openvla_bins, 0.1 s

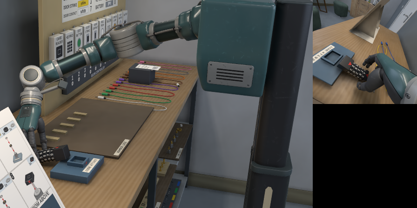R -345 139 1278, 18 95 26, -17 30 -94, 56, tips 15 11 125, 24 83 126, 6 82 125, -10 41 66, -21 39 59. Base. Camera 605, 6 -94 -32

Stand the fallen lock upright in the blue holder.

128 131 129 128 128 128 150 128 128 128 128 128 128 128 128 128 128 128 128 128 128 128 128 128 128
